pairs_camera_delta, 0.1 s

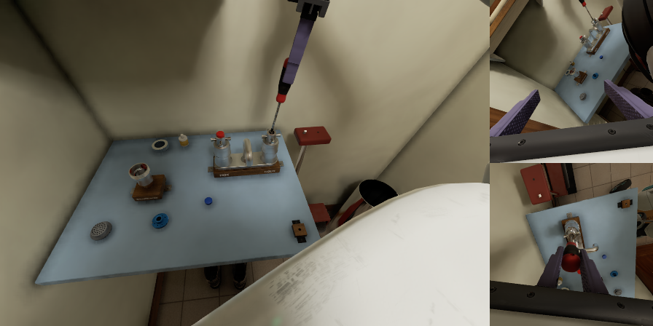R 103 -205 426, -14 65 75, -26 71 -66, 31. L -341 201 44, 17 -42 89, 70 69 19, 128. Base. Head -30 48. Camera 498, 0 -67 -74

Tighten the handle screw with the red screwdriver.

R: position x=+0 y=+2 z=+4 rotation rx=+0.0 ry=-0.1 rz=-0.2 grip=-4 | L: position x=+0 y=-1 z=+1 rotation rx=-0.1 ry=+0.0 rz=+0.0 | base forward=+0 left=+0 turn_left=+0.0
